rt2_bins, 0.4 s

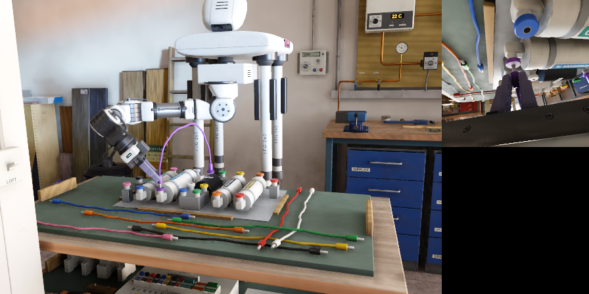R 717 -51 115, -24 60 -76, -93 -38 0, 13. Base. Camera 1785 527 429, -93 -32 -18, -32 95 -2

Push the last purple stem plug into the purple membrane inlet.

0 128 128 123 128 128 128 255 128 128 128
